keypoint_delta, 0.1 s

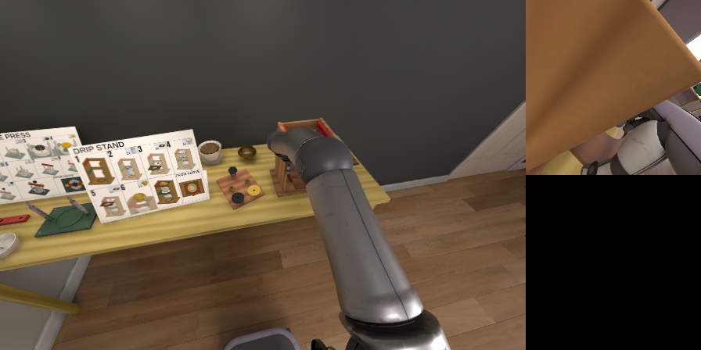R 139 523 533, 0 100 9, 98 -2 21, 64, tips 13 1 104, 18 78 106, 3 77 106, -11 78 102. Base. Head -11 46. Camera 698, 0 72 70, 100 0 0

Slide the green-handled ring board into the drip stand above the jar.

R506463472498500499506498506t500500500i499501500m500500500r500501500
